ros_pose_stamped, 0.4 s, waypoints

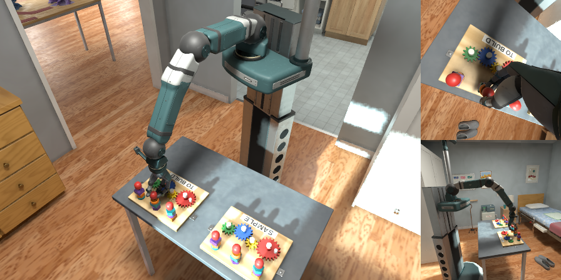R 640 147 103, 60 4 -80, -80 -5 -60, 27, tips 15 25 125, 22 67 126, 4 68 126. Base. Camera 852 863 1020, -42 -61 -67, -82 57 -2
pose: {position: {x: 0.6403, y: 0.1471, z: 0.1035}, orientation: {x: -0.690, y: 0.650, z: -0.218, w: 0.231}}
gripper: {position: 0.0270}
thumb: {thumb_x: 0.0151, thumb_y: 0.0254, thumb_z: 0.1253}
index: {index_x: 0.0216, index_y: 0.0668, index_z: 0.1259}
middle: {middle_x: 0.0040, middle_y: 0.0682, middle_z: 0.1258}
base: {forward: 0.0000, left: 0.0000, turn_left: 0.000}

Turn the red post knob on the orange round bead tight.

pose: {position: {x: 0.6398, y: 0.1499, z: 0.1035}, orientation: {x: -0.489, y: 0.813, z: -0.272, w: 0.163}}
gripper: {position: 0.0106}
thumb: {thumb_x: 0.0160, thumb_y: 0.0362, thumb_z: 0.1227}
index: {index_x: 0.0206, index_y: 0.0608, index_z: 0.1239}
middle: {middle_x: 0.0040, middle_y: 0.0652, middle_z: 0.1248}
